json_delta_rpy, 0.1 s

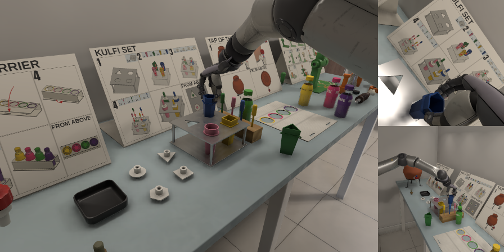R 365 -685 135, 0 -1 -100, 76 -65 1, 32, tips 13 15 104, 20 60 105, 5 60 105, -8 36 47. Base. Camera 389 27 399, 5 -89 -46, -100 -6 2

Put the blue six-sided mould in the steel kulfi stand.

{"arm": {"position": {"x": 0.1, "y": -0.1, "z": -9.0}, "grip": 0.22}}
